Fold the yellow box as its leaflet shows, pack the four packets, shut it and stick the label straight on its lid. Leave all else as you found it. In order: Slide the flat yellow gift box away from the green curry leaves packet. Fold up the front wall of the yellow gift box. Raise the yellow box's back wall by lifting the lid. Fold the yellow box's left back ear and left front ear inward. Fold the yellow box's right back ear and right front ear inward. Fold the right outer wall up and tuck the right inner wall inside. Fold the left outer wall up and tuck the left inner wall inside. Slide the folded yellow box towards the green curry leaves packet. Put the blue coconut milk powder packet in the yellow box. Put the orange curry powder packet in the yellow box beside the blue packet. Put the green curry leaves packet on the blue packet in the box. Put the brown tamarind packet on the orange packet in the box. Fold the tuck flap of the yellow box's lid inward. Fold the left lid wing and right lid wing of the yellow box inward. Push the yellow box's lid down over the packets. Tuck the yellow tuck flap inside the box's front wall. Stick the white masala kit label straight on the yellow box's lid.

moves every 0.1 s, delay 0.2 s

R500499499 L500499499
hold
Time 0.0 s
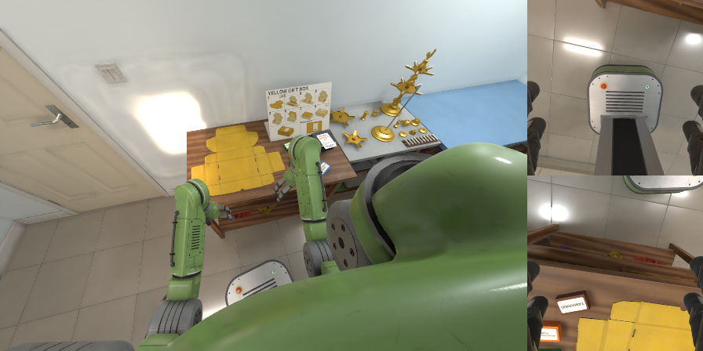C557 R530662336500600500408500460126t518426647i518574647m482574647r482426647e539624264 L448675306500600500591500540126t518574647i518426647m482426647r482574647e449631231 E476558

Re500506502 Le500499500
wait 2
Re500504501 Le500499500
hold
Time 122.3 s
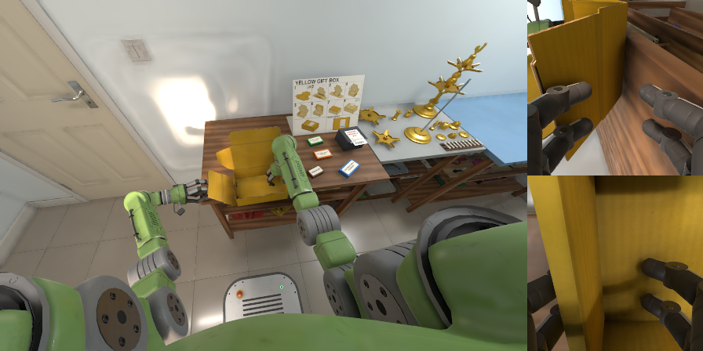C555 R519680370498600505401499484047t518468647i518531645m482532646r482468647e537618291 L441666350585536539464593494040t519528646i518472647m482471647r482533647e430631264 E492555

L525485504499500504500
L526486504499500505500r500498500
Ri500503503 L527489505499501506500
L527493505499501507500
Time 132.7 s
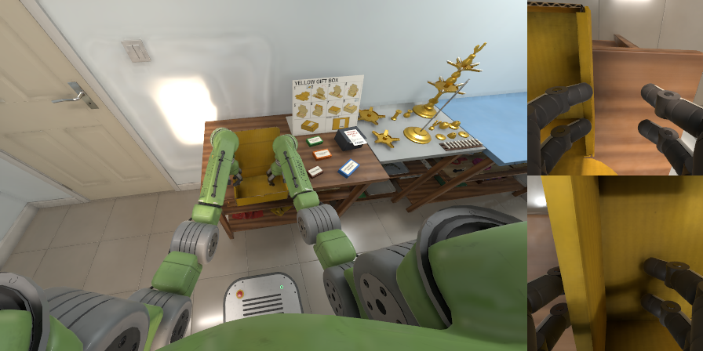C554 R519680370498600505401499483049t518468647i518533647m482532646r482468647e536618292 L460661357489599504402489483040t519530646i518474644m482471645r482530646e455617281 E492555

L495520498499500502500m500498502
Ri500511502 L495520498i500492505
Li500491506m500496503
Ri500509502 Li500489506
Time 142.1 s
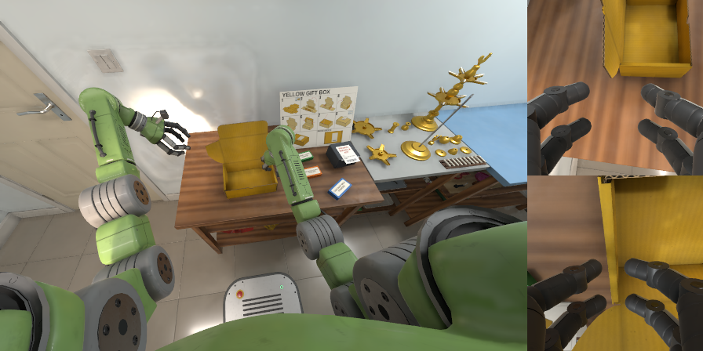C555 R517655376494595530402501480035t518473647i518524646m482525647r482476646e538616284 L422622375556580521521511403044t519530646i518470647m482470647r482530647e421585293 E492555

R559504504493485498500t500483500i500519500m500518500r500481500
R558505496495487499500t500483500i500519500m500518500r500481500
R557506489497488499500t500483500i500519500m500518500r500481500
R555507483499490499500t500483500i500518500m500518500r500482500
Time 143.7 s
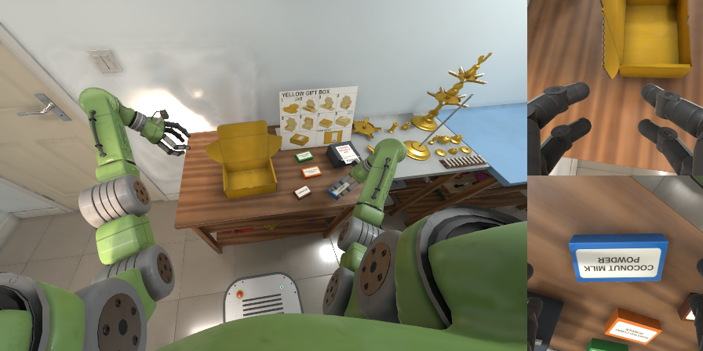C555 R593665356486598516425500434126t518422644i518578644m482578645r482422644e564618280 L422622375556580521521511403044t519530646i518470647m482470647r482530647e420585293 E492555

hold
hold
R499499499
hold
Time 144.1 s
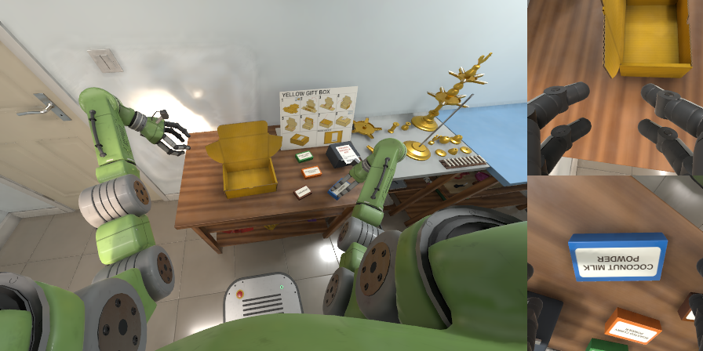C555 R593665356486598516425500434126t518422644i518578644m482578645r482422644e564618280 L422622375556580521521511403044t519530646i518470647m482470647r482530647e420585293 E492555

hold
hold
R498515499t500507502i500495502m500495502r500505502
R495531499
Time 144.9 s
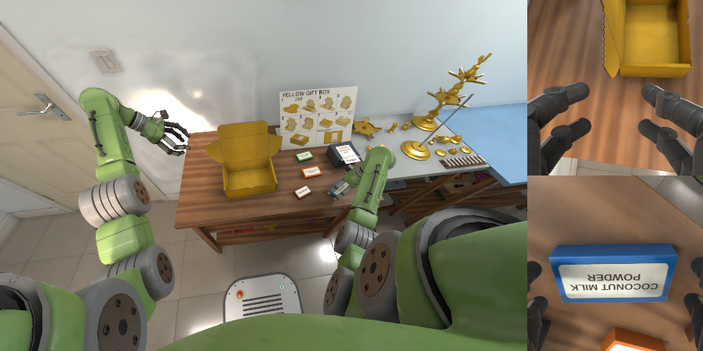C555 R591679356486598515425499434126t518428646i518572647m482571647r482429647e563623279 L422622375556580521521511403044t519530646i518470647m482470647r482530647e420585293 E492555

Rt500505500i500495500m500496500r500505500
Ri500495500m500495500r500505500
Rt500504500i500494500m500495500r500505500
Rt500504500i500495500m500496500r500504500
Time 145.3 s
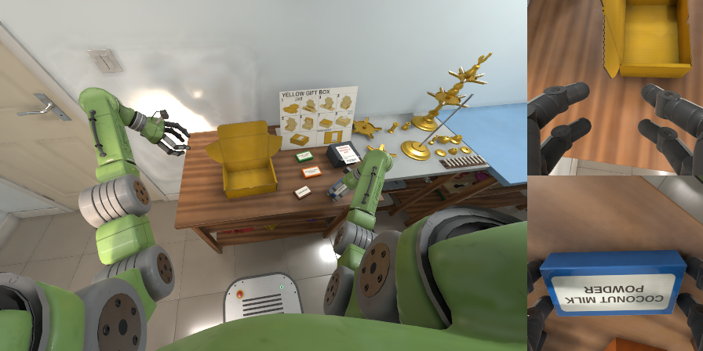C555 R591679356486598516425500434114t518433647i518563647m482563647r482437647e563624279 L422622375556580521521511403044t519530646i518470647m482470647r482530647e421585293 E492555

Rt500504500i500495500m500496500r500505500
Rt500504500i500495500m500495500r500499500
Rt500504500i500499500m500501500r500499500
Rt501500500i500498500m500499500r500503500
Rt500505501i500491501m500492501r500511501
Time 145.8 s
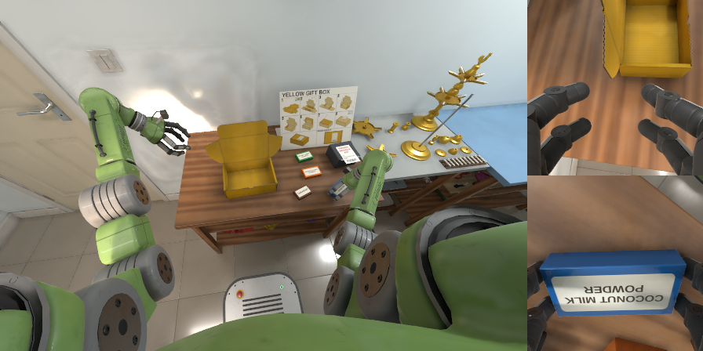C555 R591679356486598516425500434108t518437646i518561646m482561647r482436646e563624279 L422622375556580521521511403044t519530646i518470647m482470647r482530647e420585293 E492555

Rt500509502i500484502m500484502r500516502
R500497499t500511502i500481502m500481502r500518502
R500485499
R499472499m500484501r500518502
R495467501500501500500
R488470504500502500500i500484501
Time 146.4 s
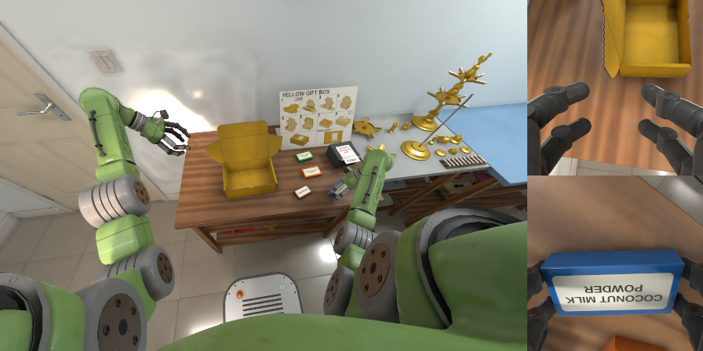C555 R591673356486598516424500434103t518438647i518558647m482558647r482439646e563622279 L422622375556580521521511403044t519530646i518470647m482470647r482530647e420585293 E492555

R474477511500505500500
R462485516500508500500
R455489520500509500500e486498508
R452490521500510501500e486497510
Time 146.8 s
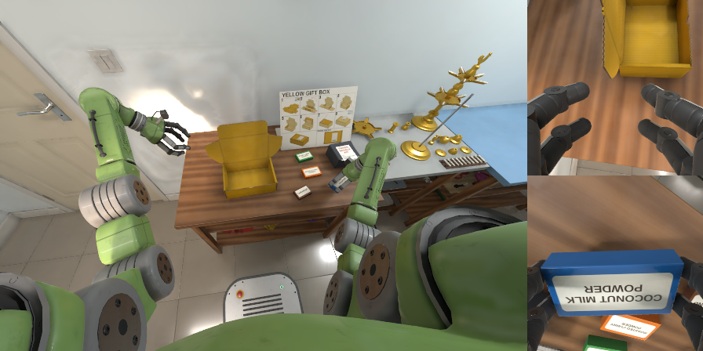C555 R581664361488598517420500440103t518439647i518558647m482558647r482439647e559618281 L422622375556580521521511403044t519530646i518470647m482470647r482530647e420585293 E492555

R452491521500510501500e486495512
R452491520500510501500e485494513
R452491520500509500500
R452490520501509500500
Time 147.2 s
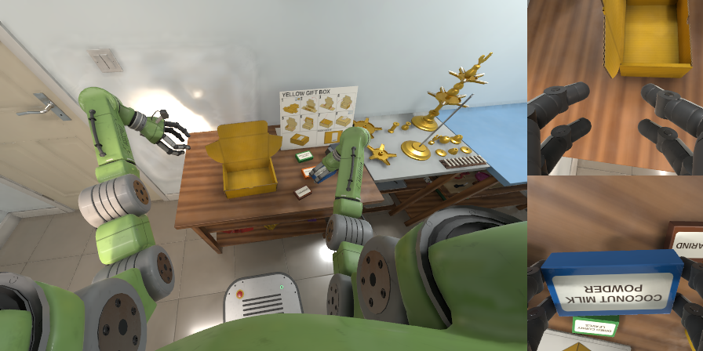C555 R561660370490598518412500453103t518439647i518558647m482558647r482439647e553617285 L422622375556580521521511403044t519530646i518470647m482470647r482530647e421585293 E492555

R452490520501510501500
R456491519500510501500
R472494512
hold
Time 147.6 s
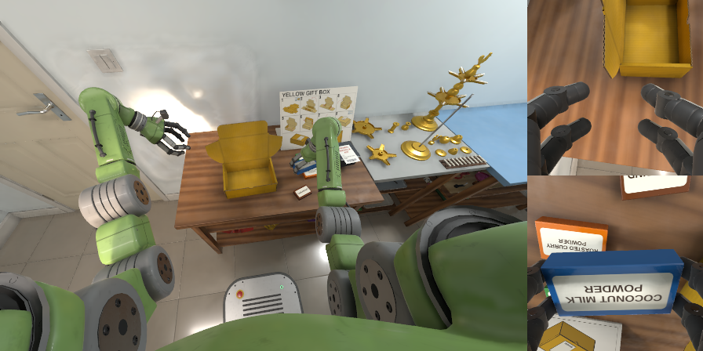C555 R543657378493598519407500464103t518439647i518558647m482558647r482439647e546612292 L422622375556580521521511403044t519530646i518470647m482470647r482530647e421585293 E492555

hold
hold
hold
hold
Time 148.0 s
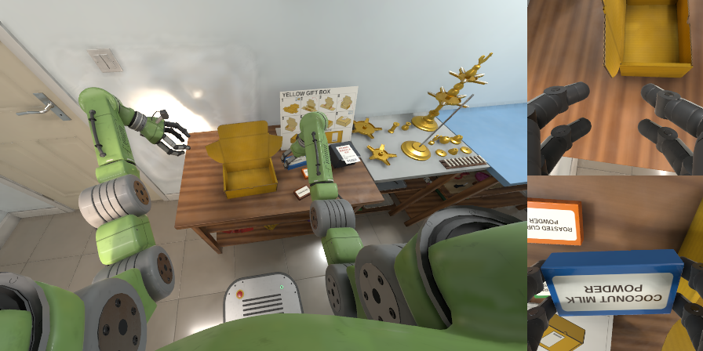C555 R538656380493598519406500467103t518439647i518558647m482558647r482439647e545612293 L422622375556580521521511403044t519530646i518470647m482470647r482530647e421585293 E492555

R501499499
R502499499
hold
hold
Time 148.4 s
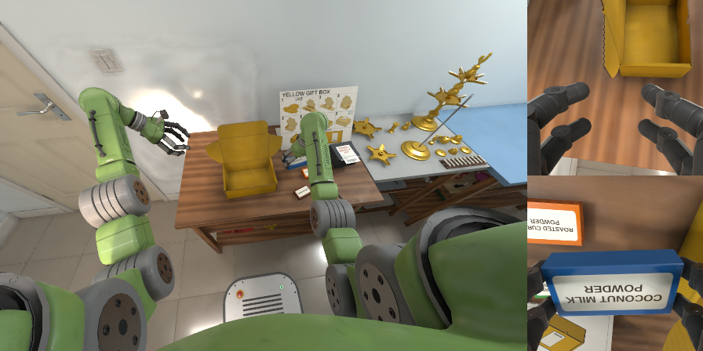C555 R539656381493598519406500467103t518439647i518558647m482558647r482439647e545612293 L422622375556580521521511403044t519530646i518470647m482470647r482530647e421585293 E492555

hold
R477499497500503500500
R454499494500505500500
R443499493500505500500
R444499493500504500500
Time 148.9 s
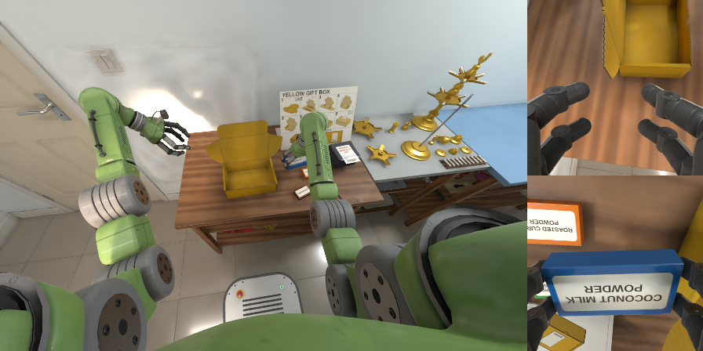C555 R529656380494598520404500471103t518439647i518558647m482558647r482439647e541612292 L422622375556580521521511403044t519530646i518470647m482470647r482530647e420585293 E492555

R445499493501504500500
R445499493501505500500
R446499494500505501500
R448501495500504501500
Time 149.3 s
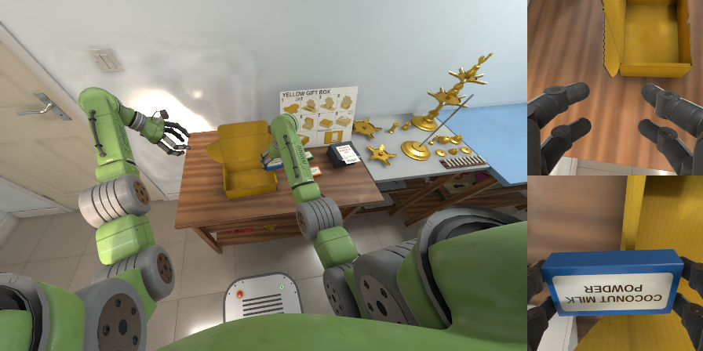C555 R505656377496598521403501477103t518439647i518558647m482558647r482439647e532610292 L422622375556580521521511403044t519530646i518470647m482470647r482530647e421585293 E492555

R456508496500503501500
R467516499500503501500
R479525502
R488531505
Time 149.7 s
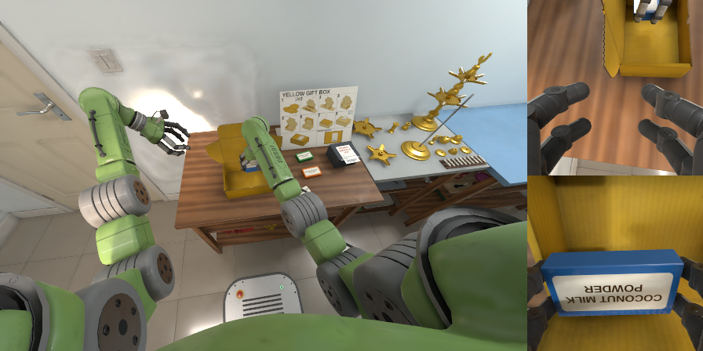C555 R488659376497598520402500482103t518439647i518558647m482558647r482439647e523608295 L422622375556580521521511403044t519530646i518470647m482470647r482530647e421585293 E492555

R493534505
R494532505
R497525502501501500500
R501516500
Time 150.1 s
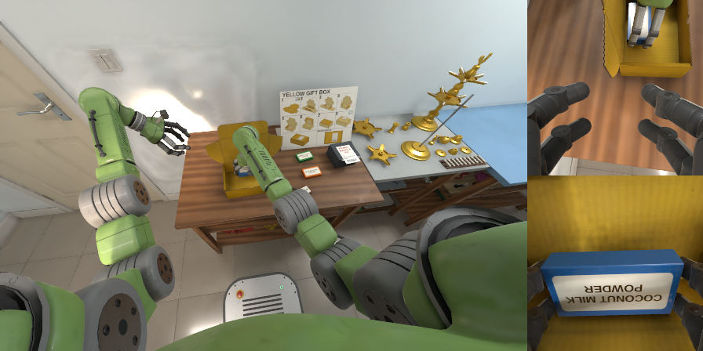C555 R482672379497598520401500483103t518439647i518558647m482558647r482439647e520610298 L422622375556580521521511403044t519530646i518470647m482470647r482530647e421585293 E492555

R502508499
hold
hold
hold
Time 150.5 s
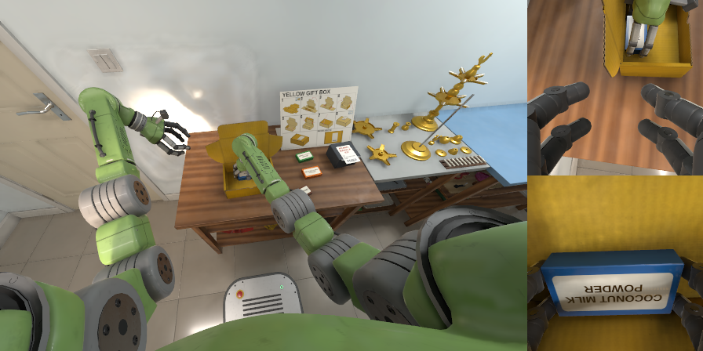C555 R481678379497598521401500484103t518439647i518558647m482558647r482439647e520611298 L422622375556580521521511403044t519530646i518470647m482470647r482530647e421585293 E492555

R502500499
hold
Rt500505501i501492501m501492501r501509502
R502499499t500499500i500499500m500499500r500499500
R501498499i500501500m500501500
Rt500499500i500501500m500501500r500499500
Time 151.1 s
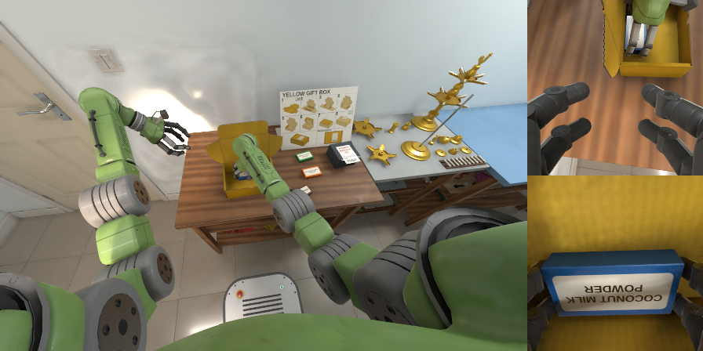C555 R481678379497598521401500484106t518437647i518559646m482559647r482438647e520611298 L422622375556580521521511403044t519530646i518470647m482470647r482530647e421585293 E492555

R501489499t500499500i500502500m500502500r500499500
R501476499t500498500i500502500m500502500r500498500
R501466499t500492500i500510500m500509500r500492500
R501464499i500511500m500510500r500492500
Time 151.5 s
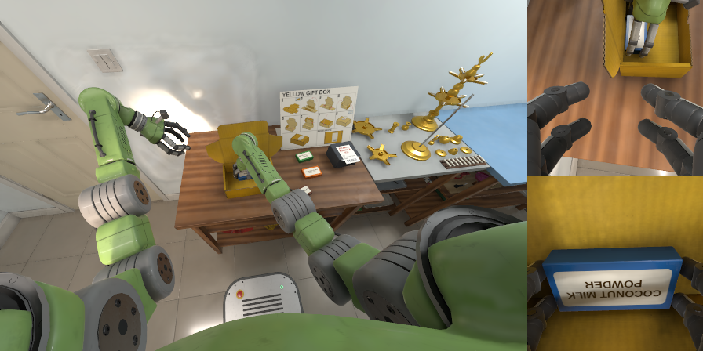C555 R481674379497598521401500484110t518435647i518561646m482561647r482436646e520610298 L422622375556580521521511403044t519530646i518470647m482470647r482530647e421585293 E492555

R501464499i500507500
R501465499i500502500
R513472500e505493502
R535486500499499500500e516504497
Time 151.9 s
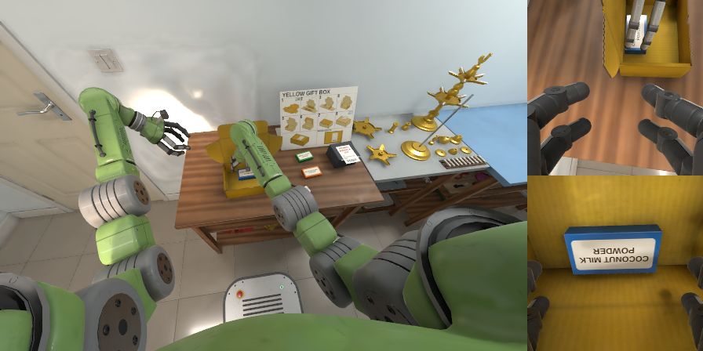C555 R482657379497598521401500484126t518428647i518572646m482572647r482428646e520605298 L422622375556580521521511403044t519530646i518470647m482470647r482530647e421585293 E492555

R552498500499498500500e525510494
R557501500e526511493
R557500500500499500500
R556500500
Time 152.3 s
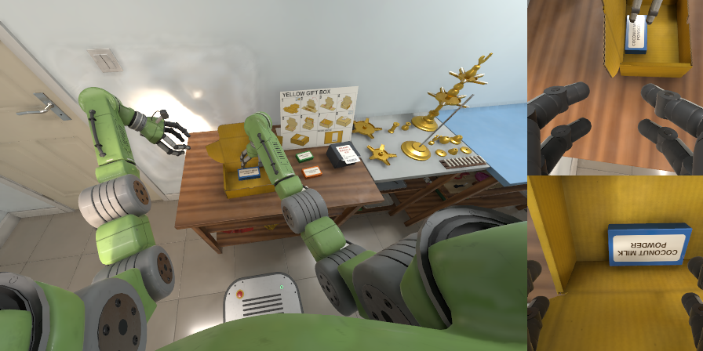C555 R499655379496598520402500482126t518428647i518572646m482572647r482428646e529608295 L422622375556580521521511403044t519530646i518470647m482470647r482530647e421585293 E492555

R555500500500499499500
R554501500
R555502500500499500500
R555505499500498500500
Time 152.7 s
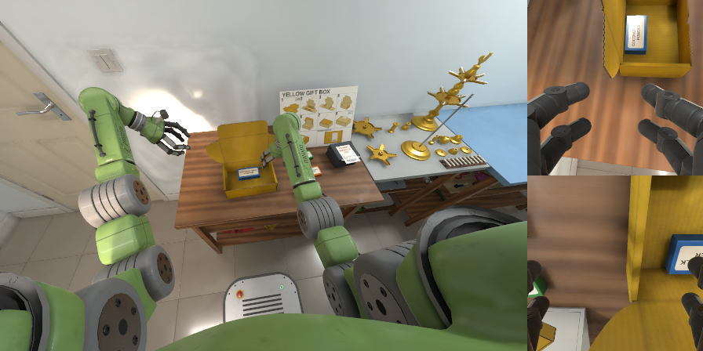C555 R526656380496598521402500481126t518428647i518572646m482572647r482428646e539611292 L422621375556580521521511403044t519530646i518470647m482470647r482530647e421585293 E492555

R555508499
R554511499500498499500
R553514499500497499500
R553516499500497500500
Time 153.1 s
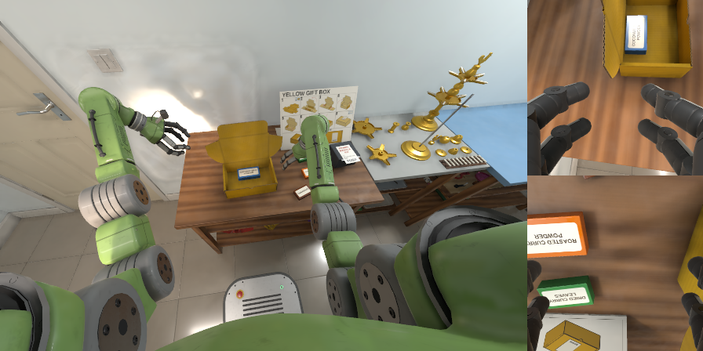C555 R549660379495598520403500477126t518428647i518572646m482572647r482428646e547613291 L422621375556580521521511403044t519530646i518470647m482470647r482530647e421585293 E492555

R540513499
R520506499
hold
hold
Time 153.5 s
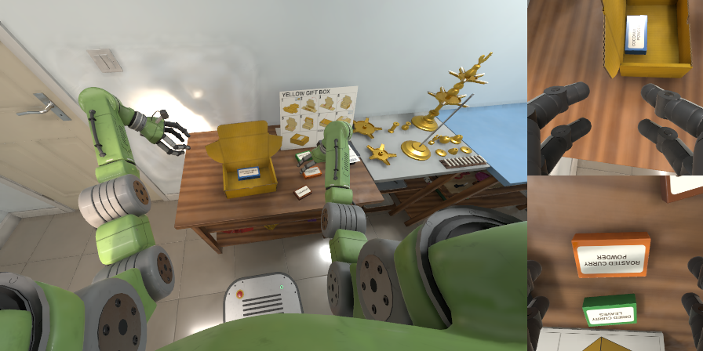C555 R562664379494598520403499475126t518428647i518572646m482571647r482428646e553615291 L422621375556580521521511403044t519530646i518470647m482470647r482530647e420585293 E492555

hold
hold
hold
R500499499
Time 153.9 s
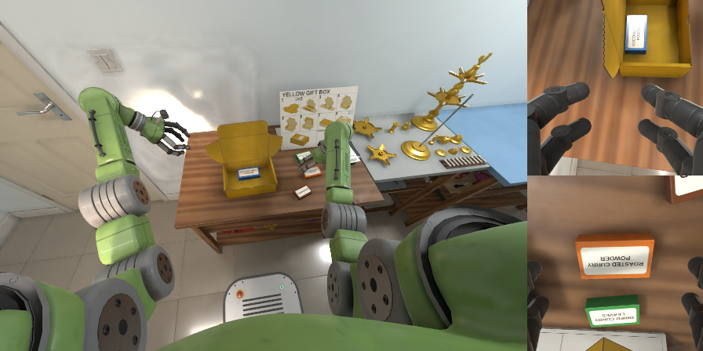C555 R562664379494598520403500475126t518428647i518572646m482571647r482428646e553615291 L422621375556580521521511403044t519530646i518470647m482470647r482530647e421585293 E492555

R499499499
hold
hold
hold
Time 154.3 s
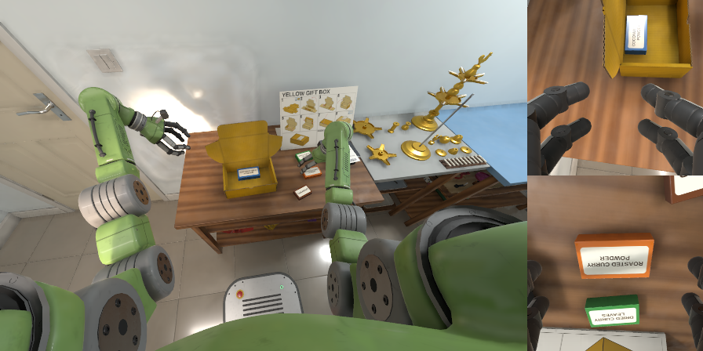C555 R562664379494598520403500475126t518428647i518572646m482571647r482428646e553615291 L422621375556580521521511403044t519530646i518470647m482470647r482530647e421585293 E492555

R500516501t500505500i500495500m500495500r500506500
R500532502
R499536502t500504500i500495500m500496500r500505500
R499529502t500503500i500495500m500496500r500505500
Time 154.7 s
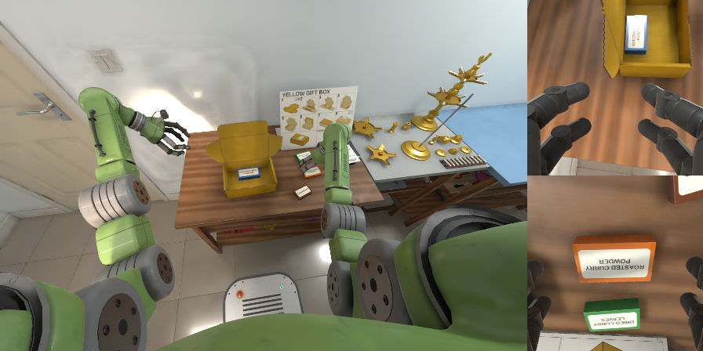C555 R562673380494598520403499475118t518432647i518567647m482567647r482434647e553617292 L422621375556580521521511403044t519530646i518470647m482470647r482530647e421585293 E492555

R500517500i500495500m500496500r500505500
Rt500503500i500495500m500496500r500505500
R500500499t500503500i500495500m500496500r500505500
Rt500504500i500495500m500496500r500505500
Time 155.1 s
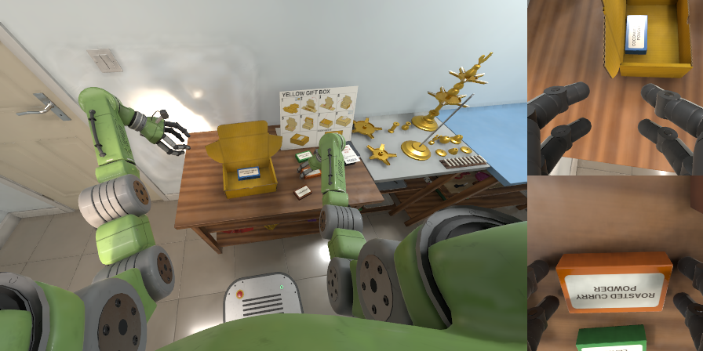C555 R561679381495598520403500475111t518435647i518561647m482562647r482439647e553619292 L422621375556580521521511403044t519530646i518470647m482470647r482530647e421585293 E492555

Rt500504500i500495500m500496500r500505500
Rt500504500i500495500m500496500r500505500
Rt500504500i500494500m500496500r500505500
Rt500504499i500494500m500496499r500505500
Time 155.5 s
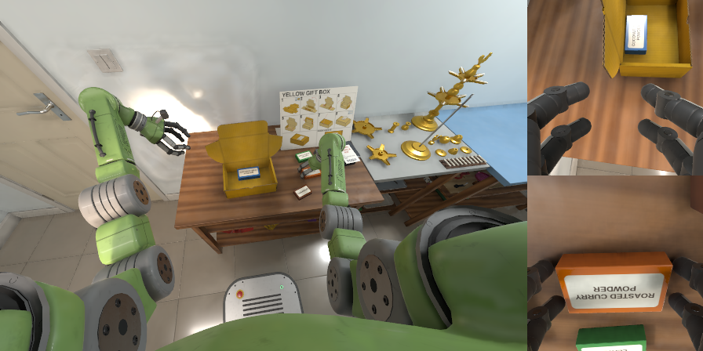C555 R561679381495598520403500475102t518439647i518557646m482558647r482445646e553619292 L422621375556580521521511403044t519530646i518470647m482470647r482530647e421585293 E492555

Rt500504499i500494500m500496499r500505500
Rt500504500i500494500m500495500r500505500
Rt500504500i500494500m500494500r500501500
Rt500505500i500499500m500499500
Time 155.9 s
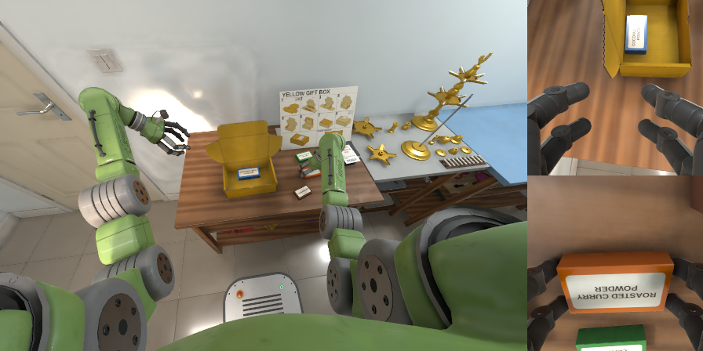C555 R561679381494598520403499475092t518445646i518553646m482553646r482449646e553619292 L422621375556580521521511403044t519530646i518470647m482470647r482530647e421585293 E492555

Rt500505500
Rt500500501i500498501m500498501
R500497499t500503501i500490501m500490501r500508501
R500485499t500508500i500484500m500484500r500514500
R499472499t500512500i500481499m500481499r500519500
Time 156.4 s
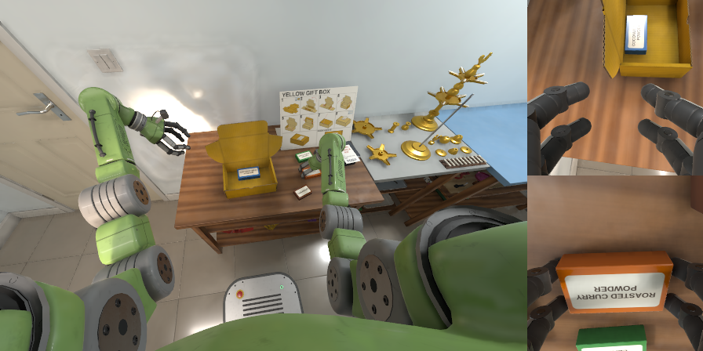C555 R561679381494598520403499475088t518447647i518552646m482552647r482448646e553619292 L422621375556580521521511403044t519530646i518470647m482470647r482530647e421585293 E492555

R495465499i500483499m500483499
R488467499
R475471500500502500500
R464476500500503500500
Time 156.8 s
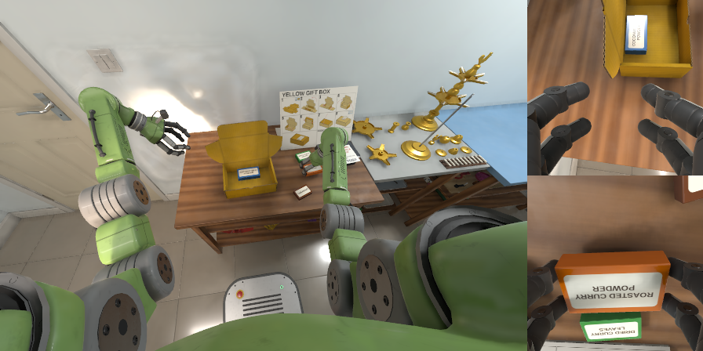C555 R560668381495598520403500475084t518449647i518549646m482549647r482449647e552615292 L422621375556580521521511403044t519530646i518470647m482470647r482530647e421585293 E492555

R456478500500503500500
R455480500500503500500
R471487499
hold
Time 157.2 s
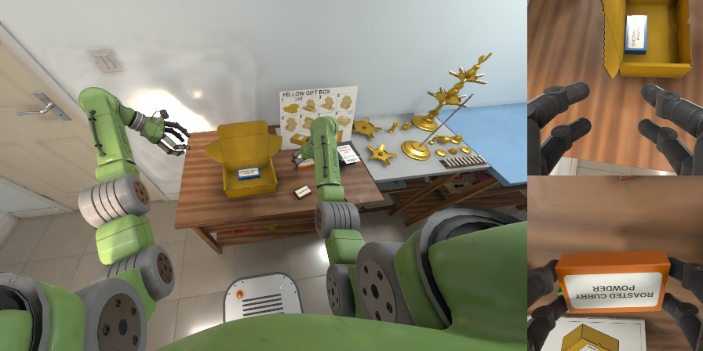C555 R542657381496598521402501480084t518449647i518549646m482549647r482449647e546612292 L422621375556580521521511403044t519530646i518470647m482470647r482530647e421585293 E492555

hold
hold
hold
hold
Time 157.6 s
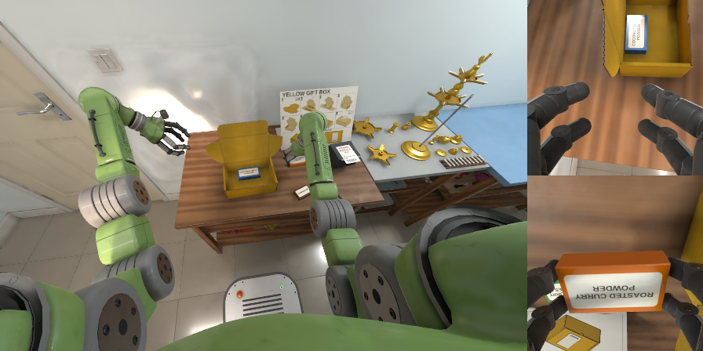C555 R539656381496598521402500480084t518449647i518549646m482549647r482449647e545611293 L422621375556580521521511403044t519530646i518470647m482470647r482530647e421585293 E492555

hold
hold
R501500499
hold
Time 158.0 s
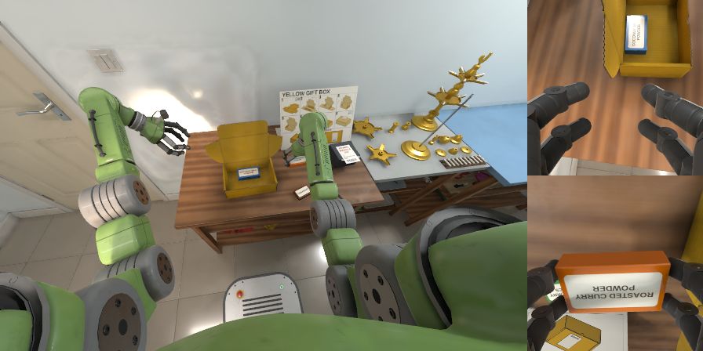C555 R539656381496598521402500480084t518449647i518549646m482549647r482449647e545611293 L422621375556580521521511403044t519530646i518470647m482470647r482530647e421585293 E492555

hold
R478499492
R456499485500501500500
R446498481e481504491
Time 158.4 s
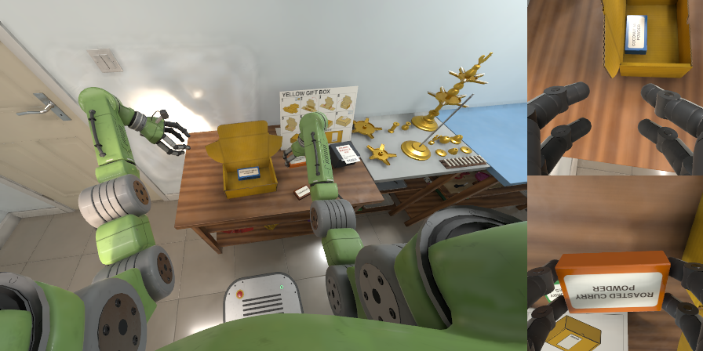C555 R539656381496598521402500480084t518449647i518549646m482549647r482449647e544611292 L422621375556580521521511403044t519530646i518470647m482470647r482530647e421585293 E492555

R447498481
R447500482
R448499483499501501500
R448500482
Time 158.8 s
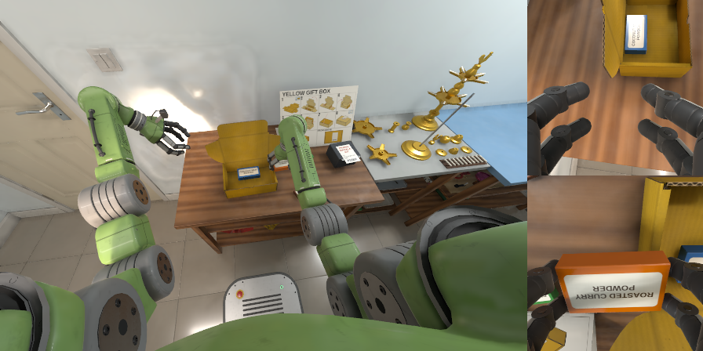C555 R513655373497598521402501481084t518449647i518549646m482549647r482449647e536612288 L422621375556580521521511403044t519530646i518470647m482470647r482530647e421584293 E492555

R450501482
R457507485500501500500
R466515489
R478525493500501501500
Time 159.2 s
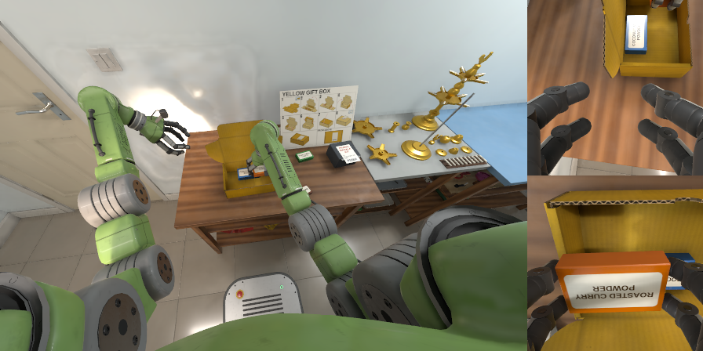C555 R494656367497598520402500482084t518449647i518549646m482549647r482449647e528611286 L422621375556580521521511403044t519530646i518470647m482470647r482530647e421584293 E492555

R488532496
R494535498
R496533499
R497525499501501501500
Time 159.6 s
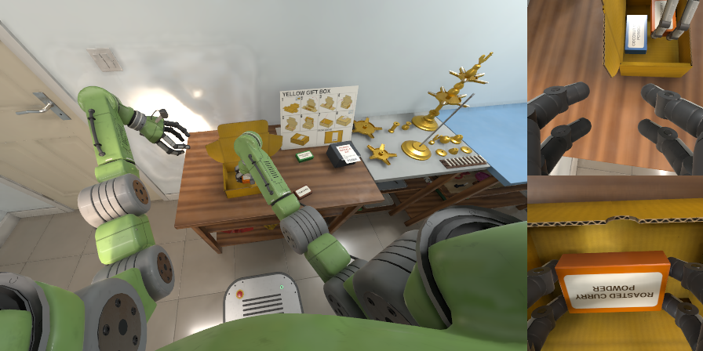C555 R485669365497598520401500484084t518449647i518549646m482549647r482449647e526615285 L422621375556580521521511403044t519530646i518470647m482470647r482530647e421584293 E492555

R499516499
R501508499
hold
hold
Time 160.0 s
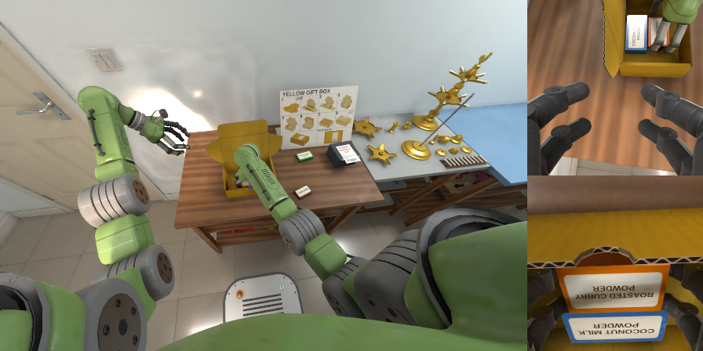C555 R484677365497598521401500485084t518449647i518549646m482549647r482449647e525617285 L422621375556580521521511403044t519530646i518470647m482470647r482530647e421584293 E492555

hold
R501500499t500508500i500488500m500488500r500514500
R501499499t500503500i500496500m500496500r500505500
R501498499t500499500i500501500m500501500r500499500
R501495499t500499500i500501500m500501500r500499500
R501483499t500498500i500501500m500501500r500498500
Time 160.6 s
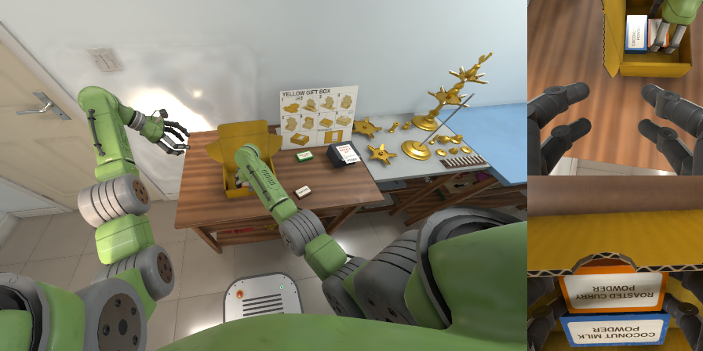C555 R484677365497598520401500485087t518448647i518550646m482550647r482448646e525617285 L422621375556580521521511403044t519530646i518470647m482470647r482530647e421584293 E492555

R501470499t500498500i500502500m500502500r500498500
R501464499t500495500i500507500m500506500r500495500
R501464499t500491500i500512500m500511500r500490500
R501465499t500489500i500513500m500513500r500488500
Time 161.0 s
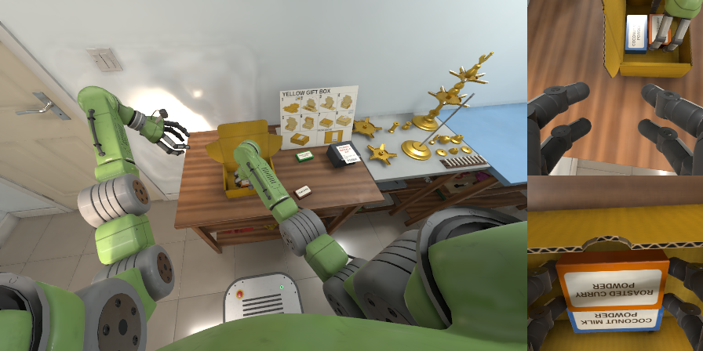C555 R484667365496598521401499485093t518444647i518553646m482553647r482445647e525614285 L422621375556580521521511403044t519530646i518470647m482470647r482530647e421584293 E492555

R505467501r500492500
R525479506499499499500
R547493512499498499500
R558500516500497500500
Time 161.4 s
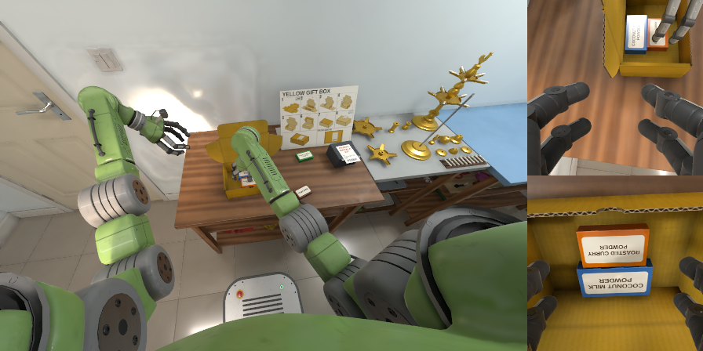C555 R488654366497598521401500484117t518433647i518566646m482566647r482434647e527609286 L422621375556580521521511403044t519530646i518470647m482470647r482530647e421584293 E492555

R559501516
R559501516500498500500
R557500516500497500500
R557501517500497499500
